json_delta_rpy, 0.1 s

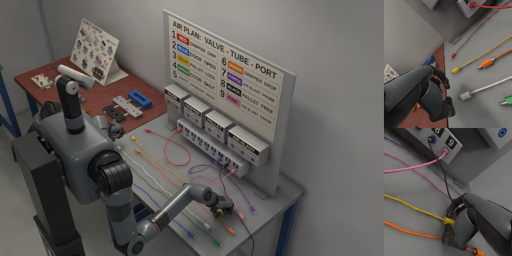R 513 -287 -1, 1 -7 -100, 98 -18 2, 3, tips 17 31 107, 25 58 108, 6 44 69, -13 40 61. L 366 386 50, -2 19 -98, -94 -34 -5, 9, tips 17 -29 108, 25 -64 109, 6 -44 75, -13 -40 67. Base. Camera -334 -1164 1485, 47 61 -63, 79 -61 0

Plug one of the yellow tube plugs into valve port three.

{"right": {"position": {"x": 0.1, "y": -1.0, "z": 0.7}, "rotation": {"roll": -5.5, "pitch": -0.5, "yaw": -0.1}, "grip": 0.00, "ring": {"ring_x": 0.0, "ring_y": 0.0, "ring_z": -1.7}}}
